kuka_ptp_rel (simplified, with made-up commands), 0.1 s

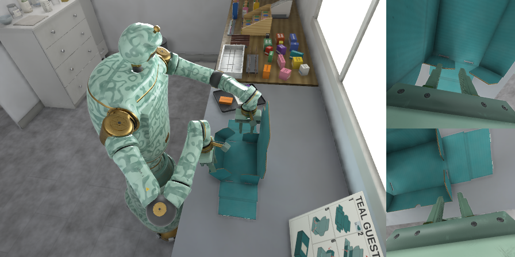R joints 72 46 -63 134 112 -130 122, 416 -173 119, 24 3 -97, 5 -100 -2, 32. L joints 73 15 -59 86 113 -139 24, 535 76 83, 1 0 -100, -100 -4 -1, 40. Torso joints 265. Base. Camera 510 -737 927, -20 67 -72, 98 21 -7

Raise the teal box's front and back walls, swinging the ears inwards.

R: PTP_REL {A1 -0.15, A2 0.06, A3 0.01, A4 0.01, A5 -0.21, A6 0.11, A7 -0.14}
